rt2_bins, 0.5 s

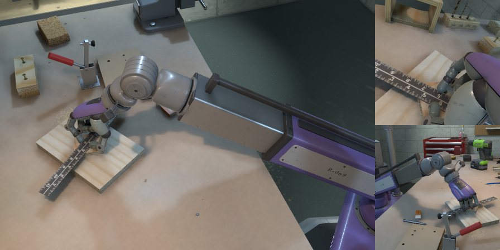R 726 288 27, 0 29 -96, 100 0 0, 2, tips 18 31 104, 19 64 105, 7 32 70, -8 28 65, -17 31 57. Camera 248 736 761, 30 -61 -74, -89 -45 0

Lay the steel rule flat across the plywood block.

0 128 128 128 128 128 128 209 127 122 128 126 138 127 128 129 137 127 130 136 127 128 134
